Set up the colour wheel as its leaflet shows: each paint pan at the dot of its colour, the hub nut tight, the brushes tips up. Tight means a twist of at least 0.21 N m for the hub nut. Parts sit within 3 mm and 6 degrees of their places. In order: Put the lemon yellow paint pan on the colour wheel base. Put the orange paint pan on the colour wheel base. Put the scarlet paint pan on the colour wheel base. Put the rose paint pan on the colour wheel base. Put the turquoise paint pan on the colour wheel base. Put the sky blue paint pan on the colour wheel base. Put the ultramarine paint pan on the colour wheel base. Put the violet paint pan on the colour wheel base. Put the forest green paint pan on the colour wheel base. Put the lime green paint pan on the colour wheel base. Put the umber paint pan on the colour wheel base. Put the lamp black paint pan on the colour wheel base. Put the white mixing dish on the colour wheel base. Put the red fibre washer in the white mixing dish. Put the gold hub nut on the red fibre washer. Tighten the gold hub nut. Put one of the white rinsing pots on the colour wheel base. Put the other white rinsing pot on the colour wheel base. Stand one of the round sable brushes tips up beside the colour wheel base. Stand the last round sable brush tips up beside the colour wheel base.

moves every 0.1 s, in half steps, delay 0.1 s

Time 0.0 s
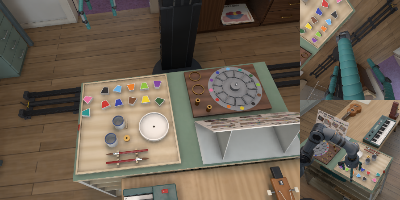C560 R436640436500600501400500490128e483541458

hold
B500495500
B500483500
B500467500
B500454500
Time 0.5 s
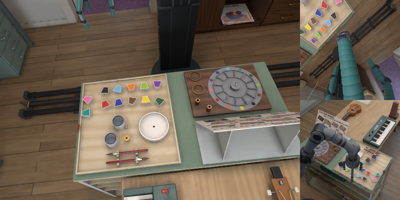C560 R430640435499600501400499490128e477541458

B500446500
B499446500
B499452500
B500464500
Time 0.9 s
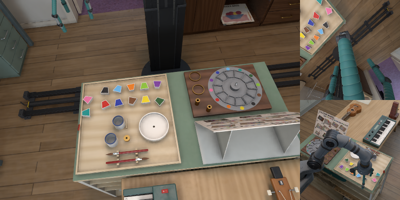C560 R406640433500600501400500490128e454541456

B501479500
hold
hold
hold
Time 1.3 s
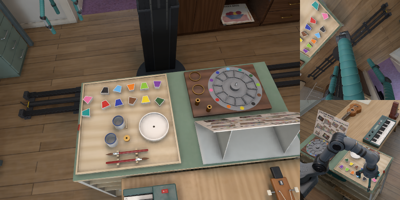C560 R401640432500600501400500490128e448541455

hold
hold
hold
hold
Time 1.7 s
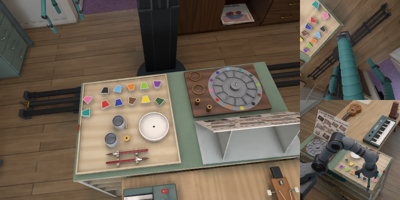C560 R401640432500600501400500490128e449541455

hold
R508498494500500500497
R519498485500500497488
R539498473500500494500
